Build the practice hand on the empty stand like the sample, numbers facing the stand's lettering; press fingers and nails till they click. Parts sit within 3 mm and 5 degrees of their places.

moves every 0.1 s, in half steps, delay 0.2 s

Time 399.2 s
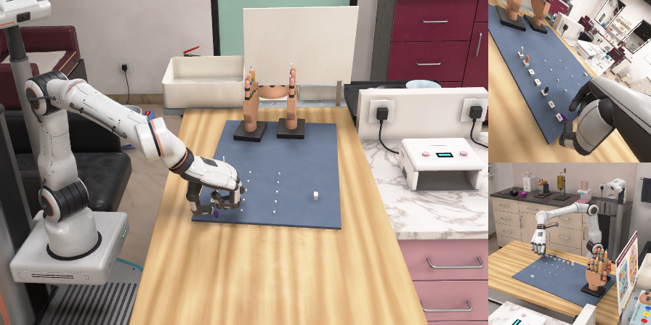C530 R480701530504600501593496536012t524543654i525590657m509561605r486557594l469556585e370635581

R499514501
R499510501
R500506500
hold
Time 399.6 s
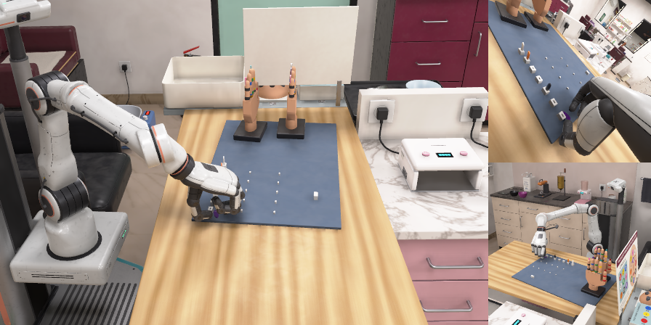C530 R480705530504600501593496536012t524543654i525590656m509561605r486557594l469556585e370635581

hold
Rt500505500i500495500
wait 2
Rt500502500i500495500
hold
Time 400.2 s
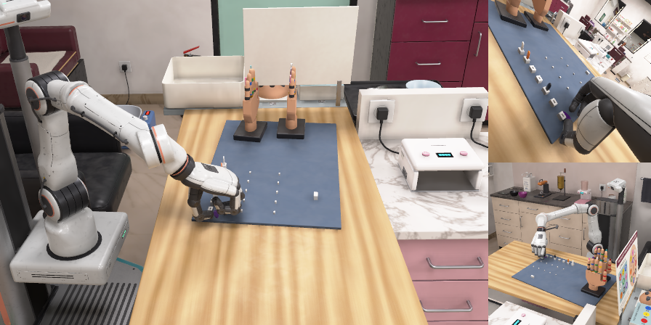C530 R480705530504600501593496536007t524546654i525588656m509561605r486557594l469556585e370635581

Rt500502500i500495500
Rt500503500i500495500
hold
Rt500503500i500495500
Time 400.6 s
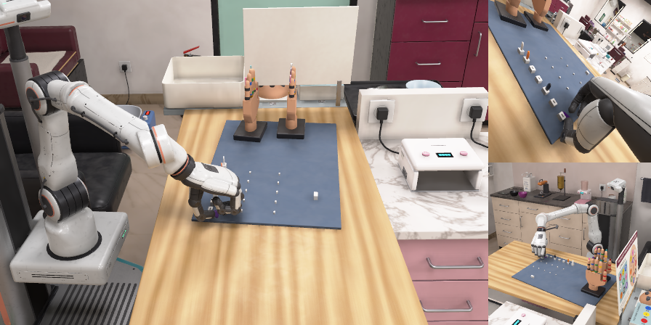C530 R480705530504600501593496536003t524548654i525585656m509561605r486557594l469556585e370635581

Rt500503500
Rt500503500i500495500
Rt500503500i500495500
Rt500503500
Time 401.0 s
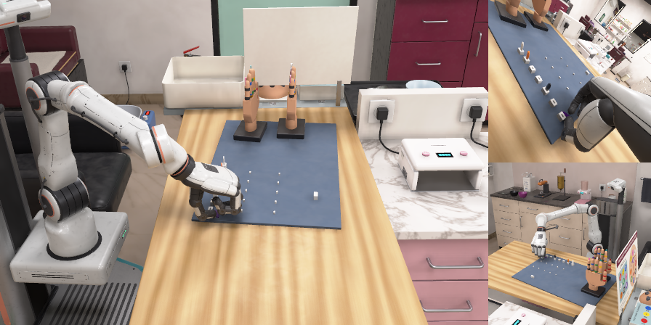C530 R480705530504600501593496536000t524552654i526581657m509561605r486557594l469556585e370635581

Rt500504500i500495500
Rt500499500i500499500
Rt501501498i501497498m500501498r500500498l501500498
Rt501502498i501496498m500499495r500500496l501501496
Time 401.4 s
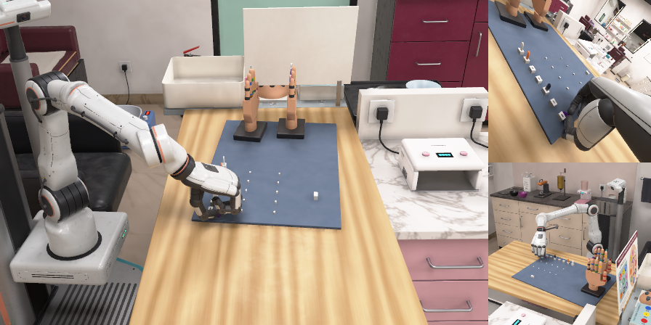C530 R480705530504600501593496536000t524555655i526579657m509561605r486557594l469556585e370635581

Rm500500495r500500496
R497500500m500500495r500500496l501501496
R497498500m500500495r500500496l501501497
R497492500m500500496r500501496l500501497
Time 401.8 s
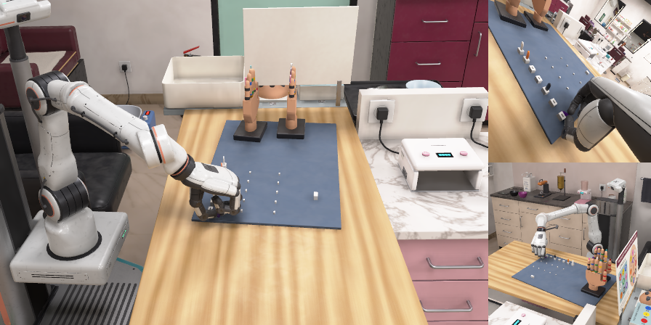C530 R480705530504600501593496536000t524554654i526579656m509561601r486557590l470556581e370635580

R500484500m500500496r500501496l500501497
R503480500m500501497r500501496l500501497
R505480503t500503499r500501497
R510480505m500501499r499502499
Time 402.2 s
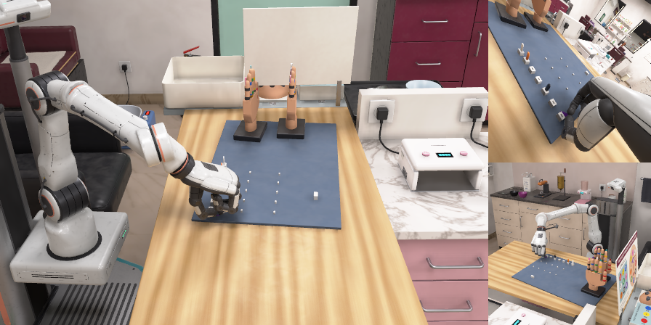C530 R480703530504600501593496536000t524554654i526578657m509562595r486558585l470558577e370635581

R517480504
R521484503
R522486504
R518488505m500500499r500500499l501500499
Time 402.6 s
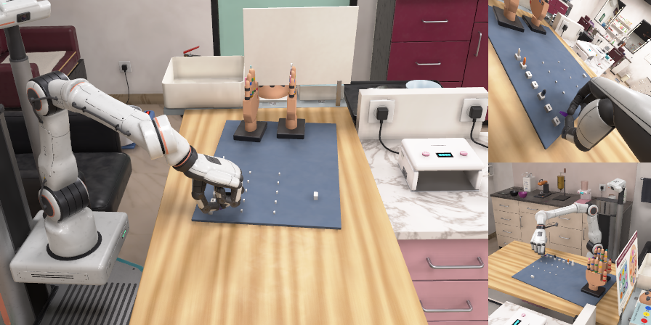C530 R483699531504600501593496536000t524555654i526578657m509563593r486559583l469558575e371635580

R510494502
Ri500497498r500501499
R499498501500500497500
hold
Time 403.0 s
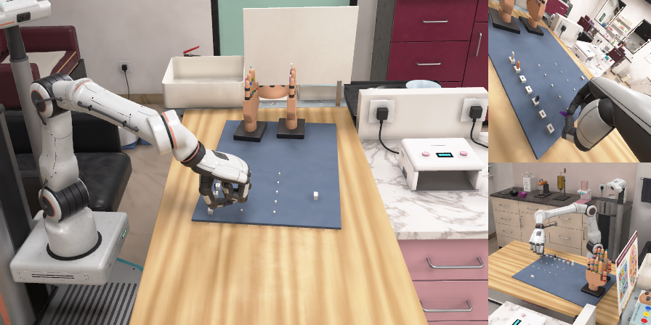C530 R487697531503600501593497536000t524555654i526578657m509563592r486559582l469558575e374636578

hold
hold
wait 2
R498498504 B500498500
R498498510 B500495500
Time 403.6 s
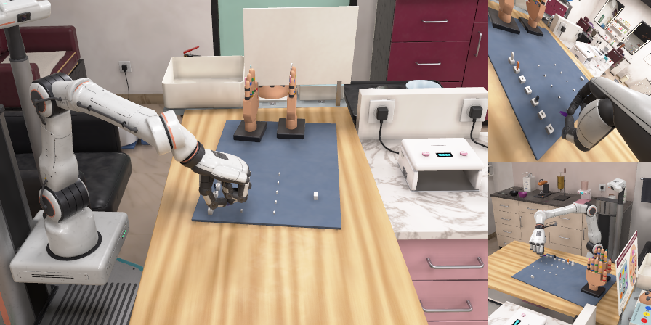C530 R487697531505600501593495536000t524555654i526578657m509563592r486560582l469558574e373636579

R499498514 B500493500
R500500518 B501491500
R499500523 B501489500
R500498524 B500488500
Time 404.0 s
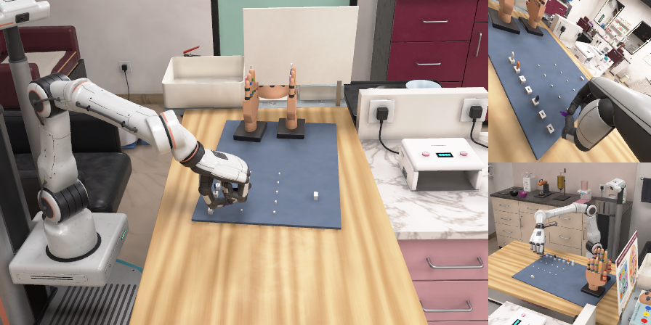C530 R487697532505600501593495536000t524555654i526578657m509563592r486560582l469558574e372636578

R500498527 B500487500
R498500531 B501486500
R498500531 B501485500
R500496530 B501484500
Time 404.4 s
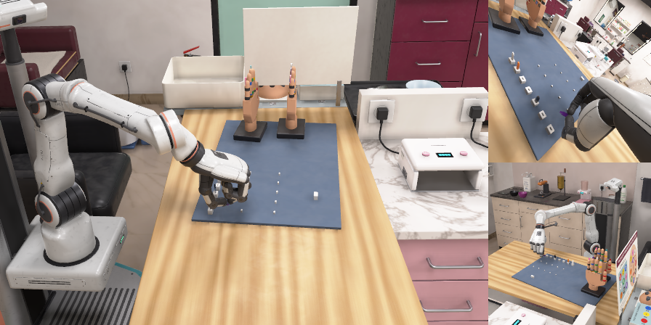C530 R487697532505600500593496536000t524555654i526578657m509563592r486560582l469558574e370635575

R500498530 B501484500
R500498530 B501485500
R498498528 B500486500
R498500528 B500487500
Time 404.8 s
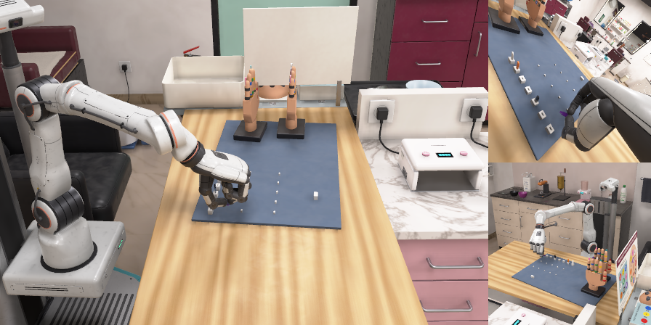C530 R487697532505600501593496536000t524555654i526578657m509563592r486560582l469558574e367635570

R499500523 B500488500
R499498520 B501490500
R499498517 B501492500
R499500511 B500494500
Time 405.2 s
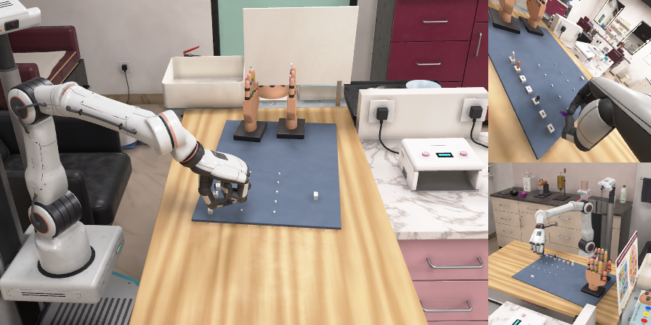C530 R487697532505600501593495536000t524555654i526578657m509563592r486560582l469558574e365635566

R498500507 B500496500
R498498504
hold
hold
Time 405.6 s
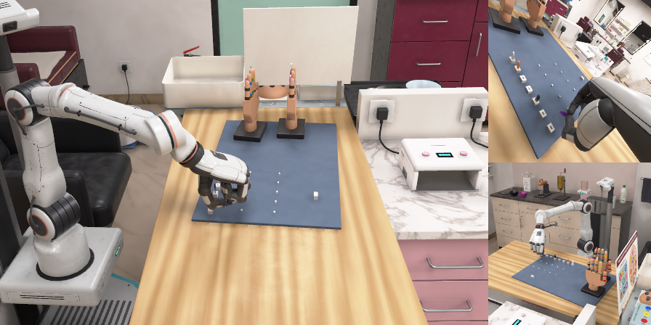C530 R487697531505600501593495536000t524555654i526578657m509563592r486560582l469558574e363634564

hold
R499490501499498499500
R498480507495496497500
R499466517490494495500
R500456530486492494500
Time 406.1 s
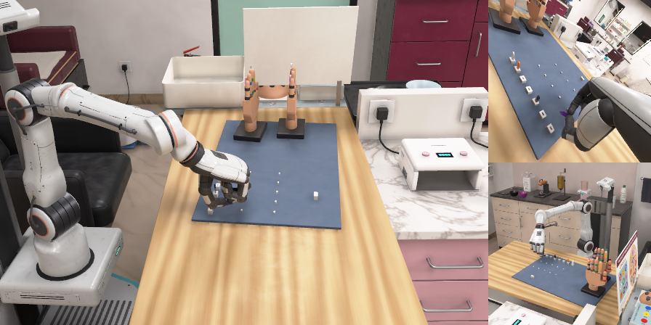C530 R487696532505600500593495537000t524555654i526578657m509563592r486560582l469558574e363634564

R502448550479490492500
R503444567477486489500
R503442578474484486500
R501448582473482484500
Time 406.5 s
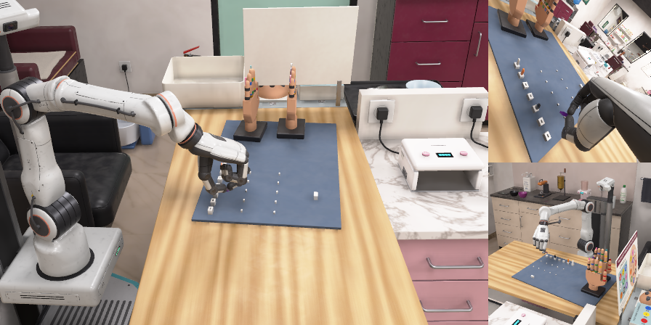C530 R487688538510599490590495543000t524555654i526578657m509563592r486560582l469558574e358634567

R501452585473482482500
R501456582475482482500
R500460581477480480500
R501466579476480479500
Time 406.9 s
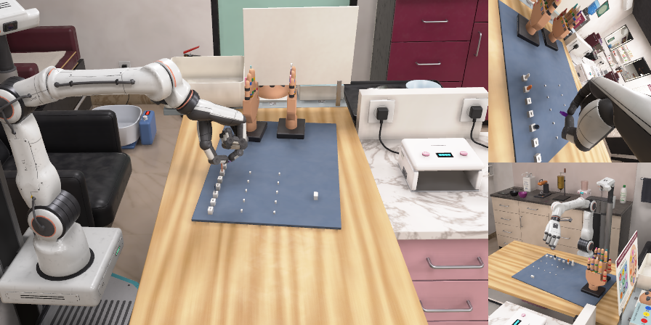C530 R489676555523593471584496555000t524555654i526578657m509563592r486560582l469558574e349635568

R501466579477482478500
R500468578478482479500
R500472575480482478500
R502472577479480476500
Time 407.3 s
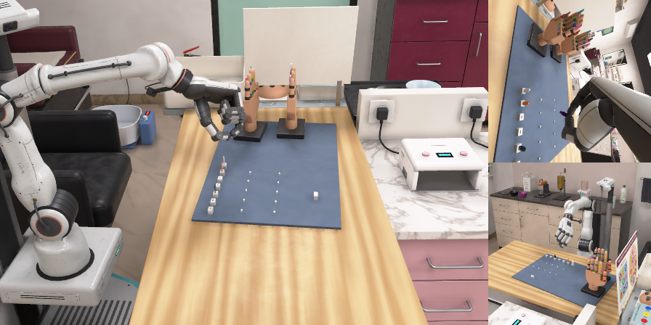C530 R491667572541581459575496566000t524555654i526578657m509563592r486560582l469558574e342636565

R502474577480480475500
R502474577482482474500
R502474574482482474500t501502500i501496498
R503476575482480474500
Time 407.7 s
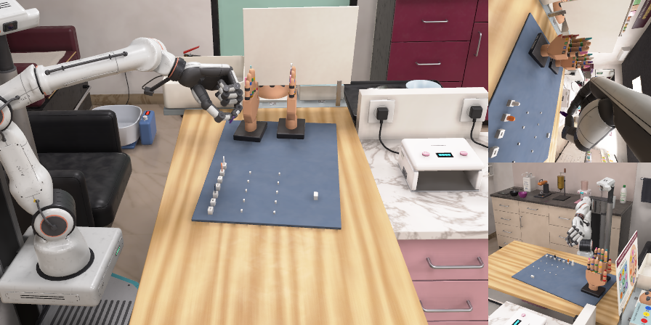C530 R493660589560565453564497577000t524555654i526578657m509563592r486560582l469558574e339637560

R502478577484480474500
R503478578485480471500
R504480580485482471500t500504499
R506482578486482472500
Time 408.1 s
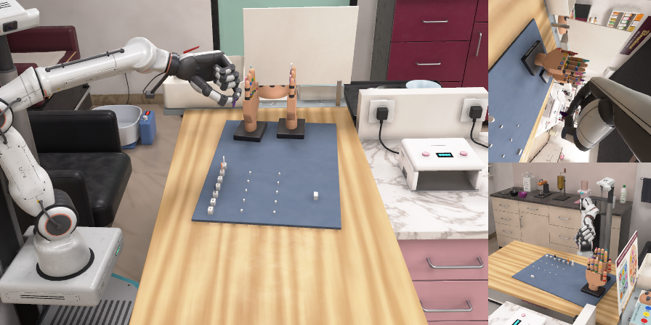C530 R494653607577545455552497585000t525554655i526577657m509563592r486560582l469558574e340637556

R506482578487482471500
R506482578489482470500
R506486575489482472500
R507488574490482474500
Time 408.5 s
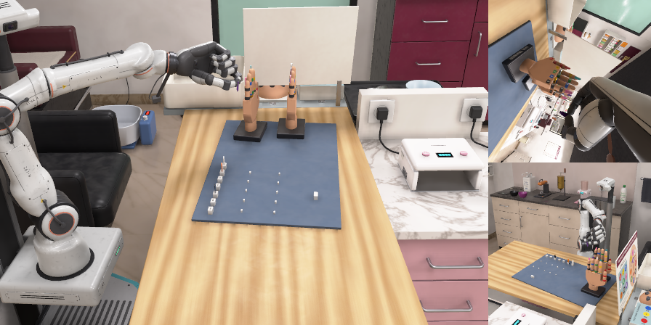C530 R496648625590522462540497592000t525554655i526578657m509563592r486560582l469558574e344636555

R506490564493486477500
R506498551495488480500
R504502531497490484500
R504506513498494489500
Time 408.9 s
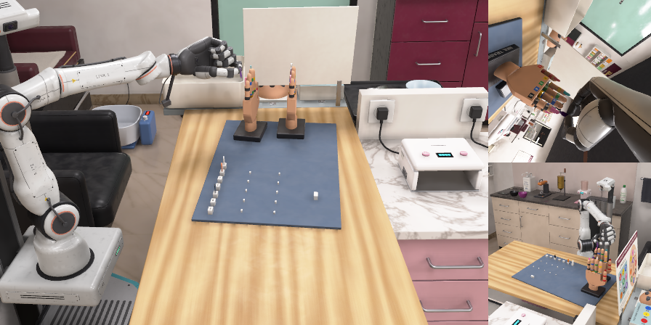C530 R497645642596503471529498596000t525554655i526578657m509563592r486560582l469558574e350635558

R501504501
R500500497500498497500
hold
hold
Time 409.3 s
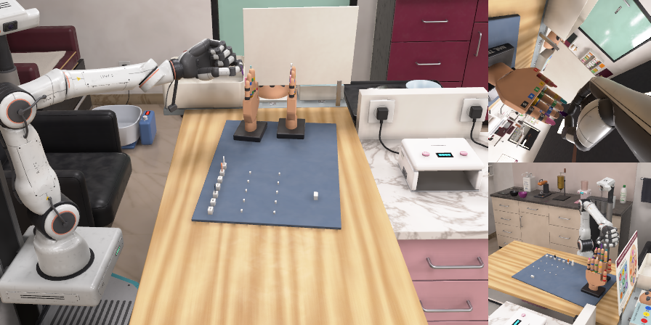C530 R498646648597495476524498597000t525554655i526578657m509563592r486560582l469558574e352635560

hold
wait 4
R500498497
R500498494
hold
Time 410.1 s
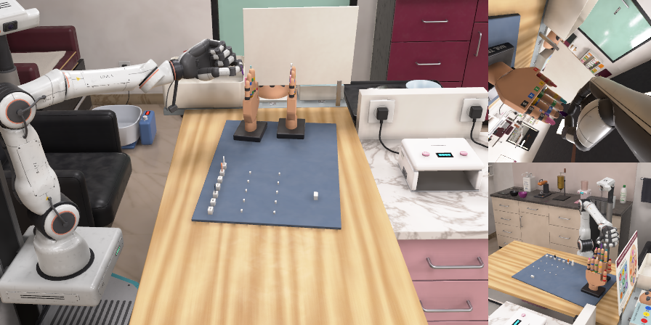C530 R498646647597494477523498597000t525554655i526578657m509563592r486560582l469558574e352635560

hold
hold
R506498497
R513500496
R514500495
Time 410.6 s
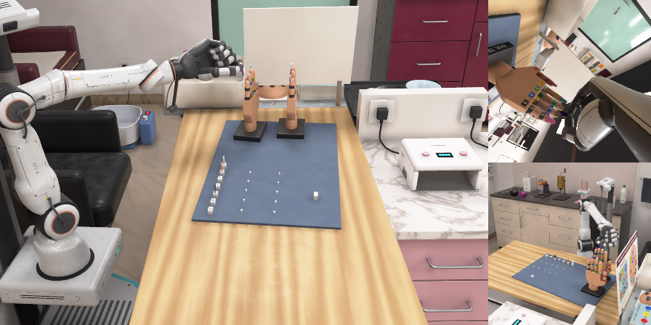C530 R498646647597494477523498597000t525554655i526578657m509563592r486560582l469558574e351635559

R512498495
R509498495
R507500496
R504500496
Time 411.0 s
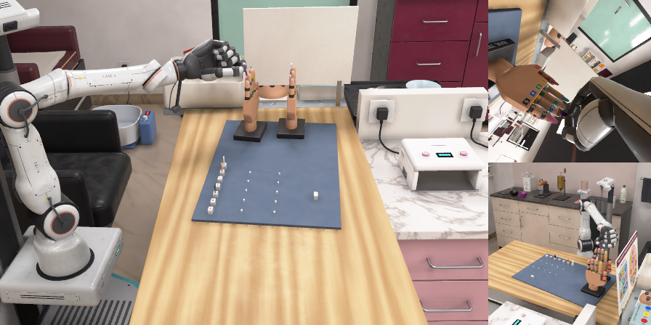C530 R501646646597495476524498597000t525554655i526578657m509563592r486560582l469558574e353635561

R503498497
hold
R500498497
hold
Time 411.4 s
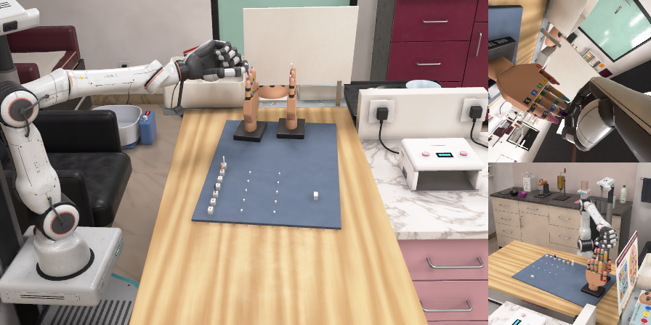C530 R502646646597495476523498597000t525555655i526578657m509563592r486560582l469558574e353635561

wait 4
R500498497
R503500497
hold
R503498497
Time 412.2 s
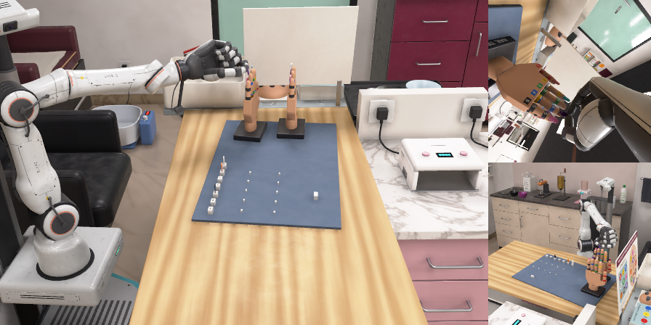C530 R502646646597495476523498597000t525555655i526578657m509563592r486560582l469558574e353635561

hold
hold
hold
R496500498
R496502498
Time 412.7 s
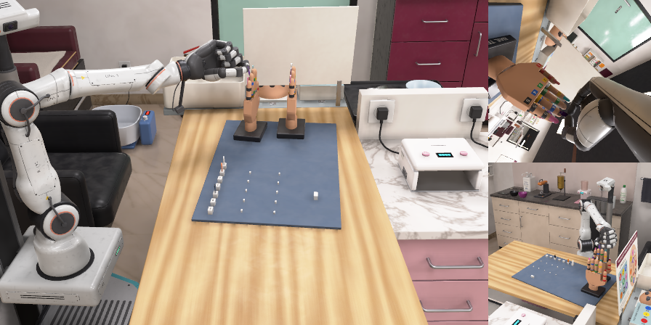C530 R503646646597495476524498597000t525555655i526578657m509563592r486560582l469558574e354635562

hold
R499502499501500501500
R499502499
R499502499500500503500
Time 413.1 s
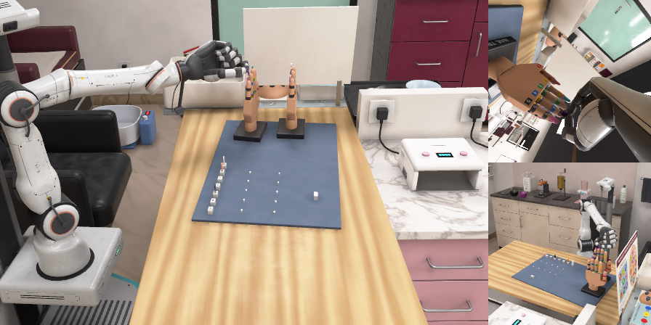C530 R503647646597495476523498597000t525555655i526578657m509563592r486560582l469558574e353635562

R500502497
R500502497500500503500
hold
R500504497501500501500
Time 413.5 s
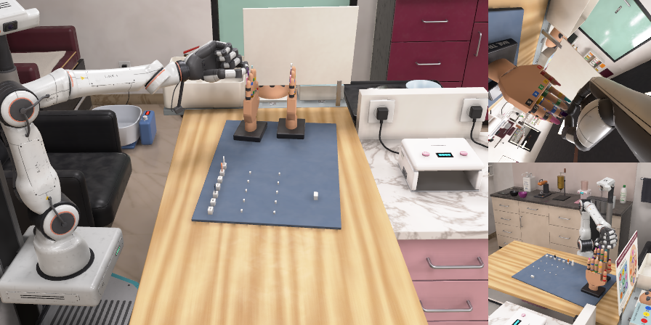C530 R502647646597496476523498597000t525555655i526578657m509563592r486560582l469558574e353635562

R500504497501500501500
hold
Rt501504497
hold
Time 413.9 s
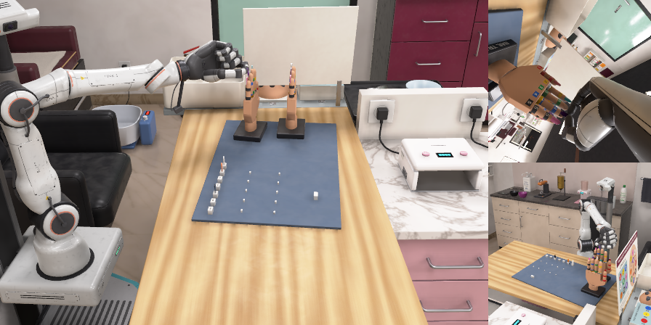C530 R502647646597497476524497597000t524555655i526578657m509563592r486560582l469558574e353635562

hold
R500500500
R500498500
R499496499
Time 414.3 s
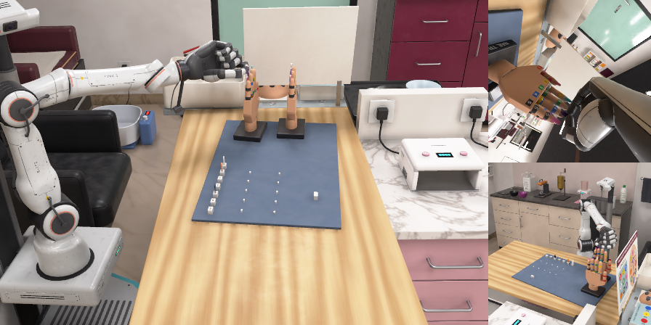C530 R502647646597498476523498597000t524555654i526578657m509563592r486560582l469558574e353635562

R499496496
R499496496
hold
hold
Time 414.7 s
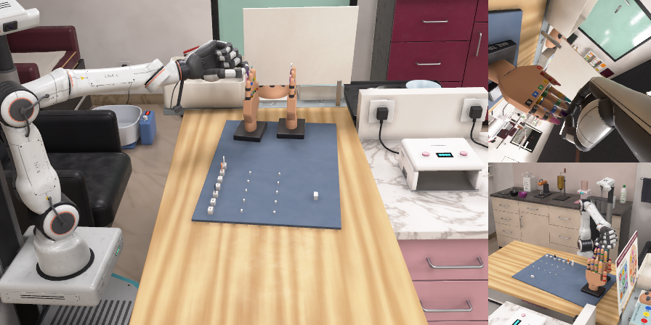C530 R502647646597498476523498597000t524555654i526578657m509563592r486560582l469558574e353635561

R499496496
R499494496500500503500
R500494497501500504500
R500494497501500504500
hold
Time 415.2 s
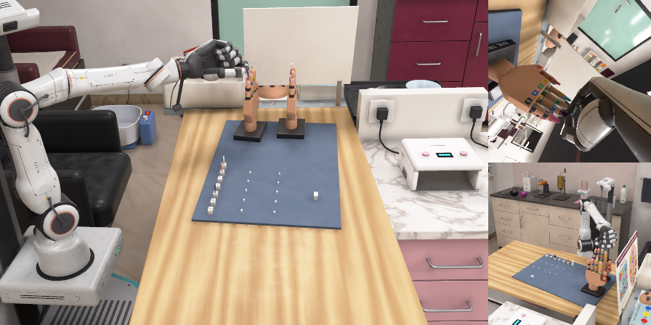C530 R502646646597499476524498597000t524555654i526578657m509563592r486560582l469558574e353635561

R499498496501500501500
hold
hold
hold
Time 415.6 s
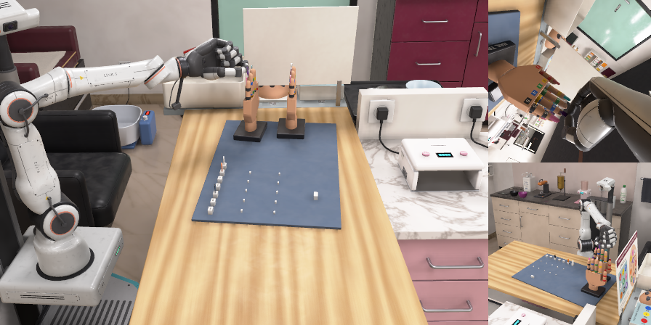C530 R502646645597501476524498597000t524555654i526578657m509563592r486560582l469558574e353635561

R500500500501500501500
R501500499500500503500
R501502499500500503500
R500502497
R499502499501500501500
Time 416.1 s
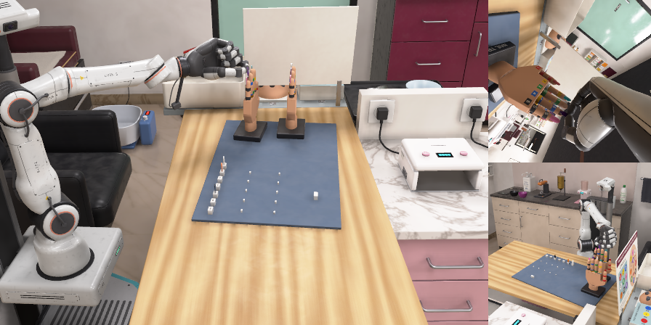C530 R503647645597502476524498597000t524555654i526578657m509563592r486560582l469558574e353635561

R499502499
R499502499501500501500
R500502497
hold
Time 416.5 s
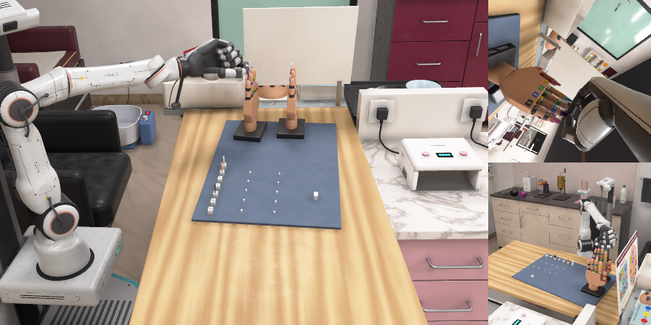C530 R503647646597503476524498597000t524555654i526578657m509563592r486560582l469558574e353635561

hold
hold
R499500496503498497500
R499500496507496496500
R497500494507496496500
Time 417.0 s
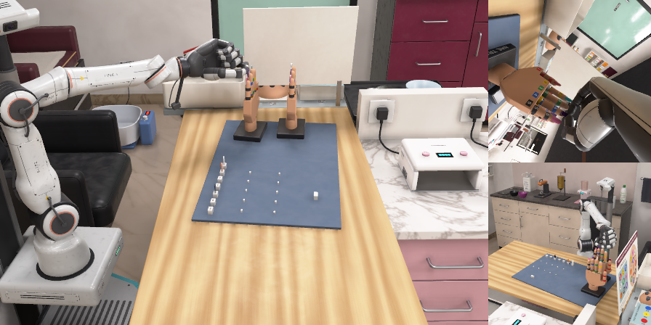C530 R503648645597504476524497597000t524555654i526578657m509563592r486560582l469558574e353635561

R499500493509496498500
R499500493510496496500
R499500496509496498500
R499500499506498497500
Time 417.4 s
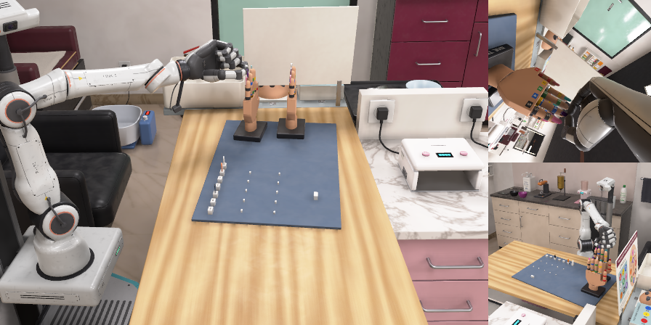C530 R502648645598503479521492597000t524555654i526578657m509563592r486560582l469558574e352635561

R500500497
hold
hold
hold
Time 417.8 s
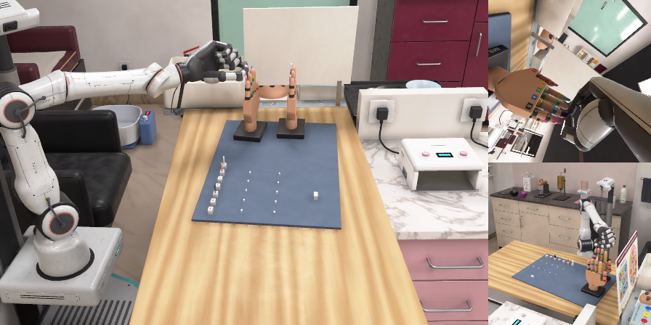C530 R502648645598502481519487597000t524555654i526578657m509563592r486560582l469558574e351635560

R499502499500500503500
hold
R500502500497500503500
hold
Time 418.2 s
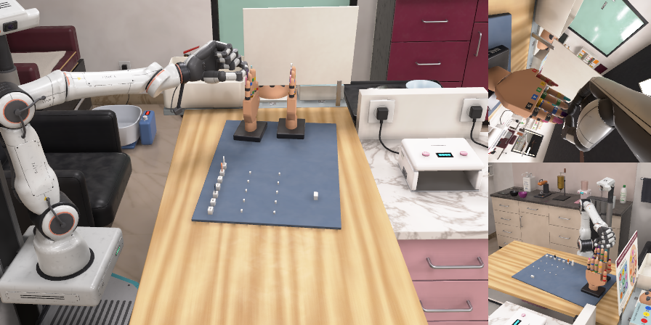C530 R502648645598503481519487597000t524555654i526578657m509563592r486560582l469558574e351635560

R501502499
hold
hold
R501502499500498500500
R501500499499494501500
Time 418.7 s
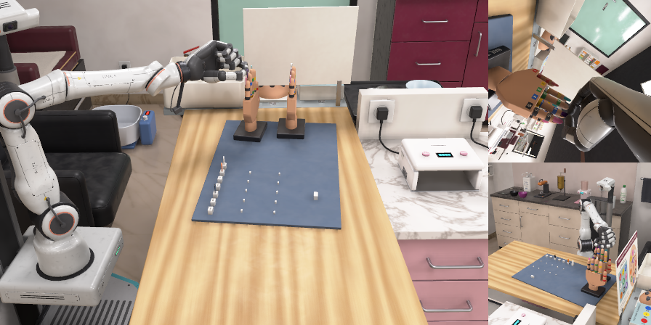C530 R502648645598504481519489597000t524555654i526578657m509563592r486560582l469558574e351635560

R499500499499492501500
R500498497499492501500
R500498497499494501500
R500498497500494500500
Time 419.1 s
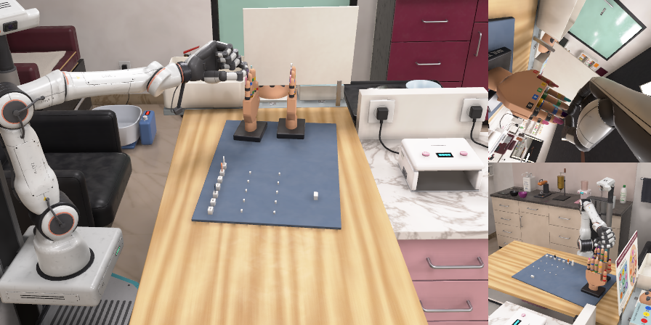C530 R503649645599505485515490598000t524555654i526578657m509563592r486560582l469558574e351635560

hold
hold
hold
R499500499500500503500
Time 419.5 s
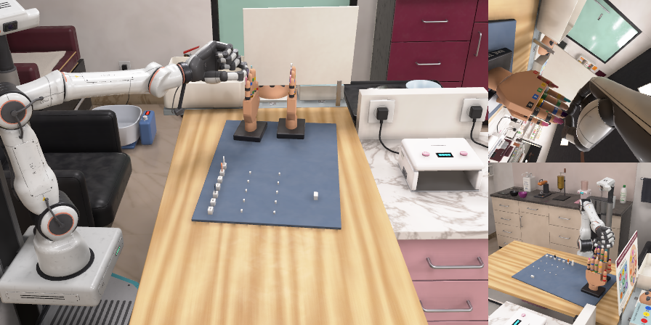C530 R503649645599505488512490599000t524555654i526578657m509563592r486560582l469558574e350635560

hold
hold
R501502499
hold
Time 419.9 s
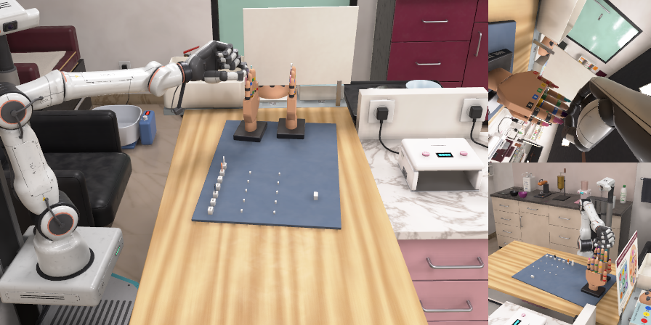C530 R503649645599506488512491599000t524555654i526578657m509563592r486560582l469558574e350635560

hold
Rt501503499
hold
Ri501497498
R499500499t500501500i500499500
Rt500499500i500501500
R501498499t500498500
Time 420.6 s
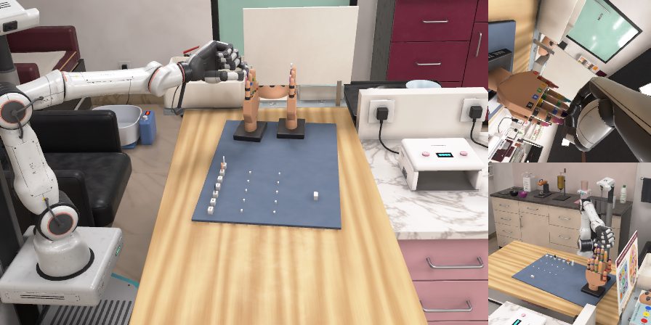C530 R503649645599506488512490599000t524555654i526578657m509563592r486560582l469558574e350635560

Rt500497500i500502500
R496494498t500497500i499503500
R492494500t500496500i499506500m500500502r500499502l500499502
R486492502m500499507r500500504l500500504
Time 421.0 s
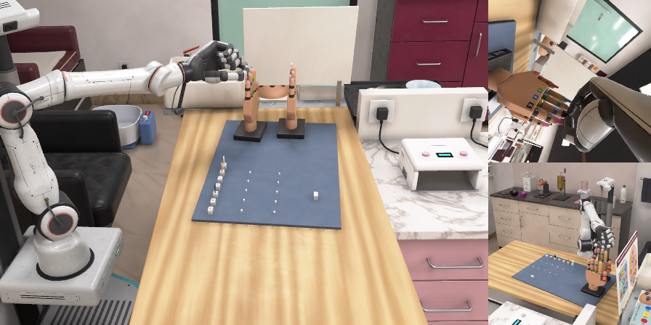C530 R503649645599506488512491599000t524553654i526579657m509563592r486560582l469558574e350635560

R481490503m500500509r500500505l500500505
R477482502m500500504r500500505l500500504
R477480502m500500503
R484486501m500500503r500500503l500500502
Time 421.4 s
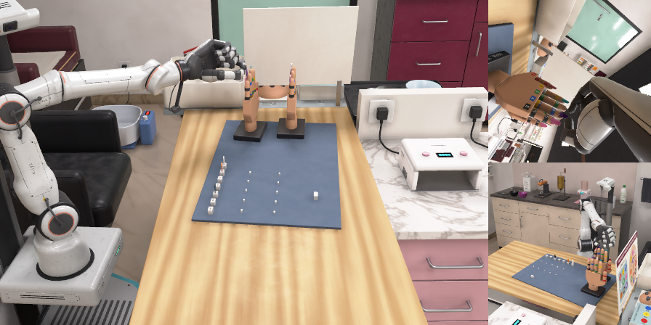C530 R500647646599506488512491599003t524549654i525585657m509562599r486560586l469558578e349635559

Rr500500503l500500502
R499498499m499500503
Rm499500503r500499502l501499501
Rl501499501
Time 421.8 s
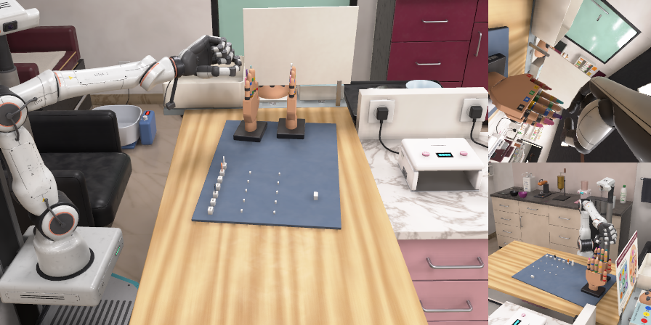C530 R497645646599506489512491599003t524549654i525585657m509562602r486560590l469558582e347636557

Rr500499501
Rr500499501l501499501
Rr500499501
Rr500499501l501499501
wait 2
R499492499e500494500
R499480499e500482500
